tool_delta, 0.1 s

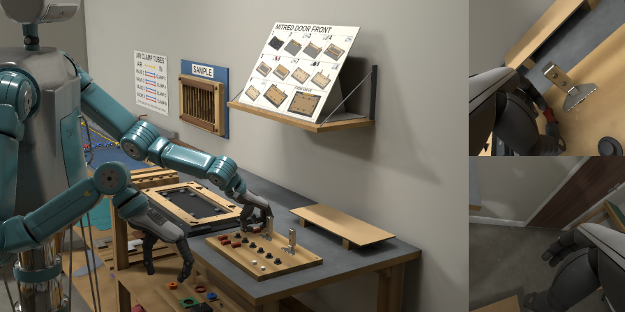R -140 539 1129, 0 100 0, 95 0 -31, 55, tips 15 12 124, 21 82 125, 4 82 126. L 61 653 1630, 0 100 0, -85 0 -53, 12, tips 18 -27 107, 18 -65 108, 6 -44 74. Base. Camera 656, 0 25 97, 100 0 0

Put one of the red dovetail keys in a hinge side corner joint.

R500500500500500500501t500500500i500500500m500500500 L500500500500500500495t500497500i501506500m500500500 B500500500
